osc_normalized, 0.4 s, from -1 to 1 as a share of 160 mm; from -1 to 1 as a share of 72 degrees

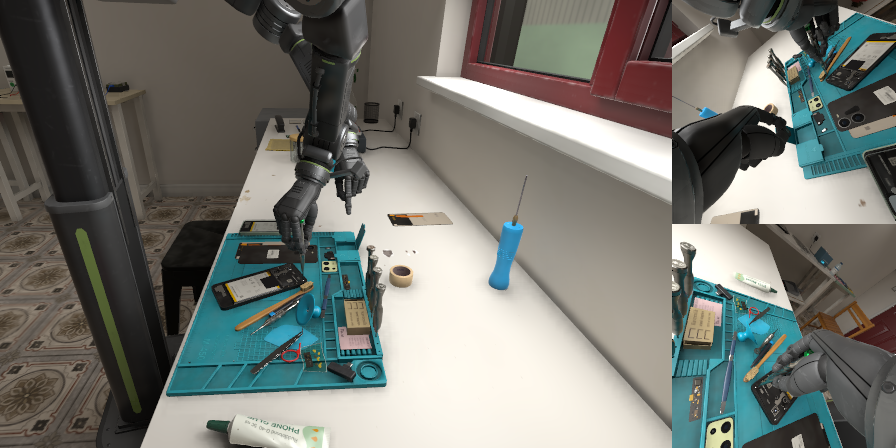R 294 -281 835, 3 -3 -100, -78 -63 0, 1, tips 11 33 104, 21 47 106, 5 44 104, -8 34 52, -18 34 47. L 421 -119 842, -6 0 -100, -13 99 1, 0, tips 28 -65 79, 24 -89 104, 5 -33 54, -8 -32 49, -18 -31 46. Base. Camera 189 -866 1180, 24 86 -45, 96 -26 2

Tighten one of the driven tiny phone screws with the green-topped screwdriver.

[-0.001, -0.002, -0.013, 0.000, 0.001, -0.042, 1.00, 0.000, 0.000, 0.000, 0.000, 0.000, 0.000, 0.000, 0.000, 0.000, 0.000, 0.000, 0.000, 0.000, 0.000, 0.000, 0.000, 0.000, 0.000, 0.000, 0.000, 0.000, 1.00, 0.000, 0.000, 0.000, 0.000, 0.000, 0.000, 0.000, 0.000, 0.000, 0.000, 0.000, 0.000, 0.000, 0.000, 0.000, 0.000, 0.000, 0.000]
